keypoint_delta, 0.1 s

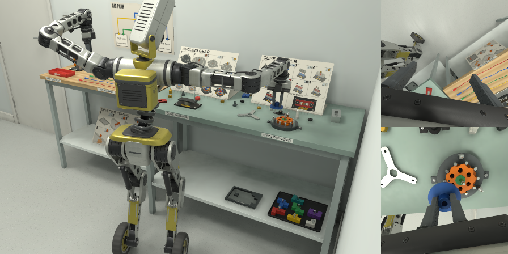R 446 657 1655, -1 100 1, 93 2 -37, 23. L -578 461 1951, 0 100 0, -18 0 98, 110. Base. Camera 778, 0 43 90, 100 0 0

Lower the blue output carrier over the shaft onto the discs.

R537498493525500490481499504 L500500500 B500500500
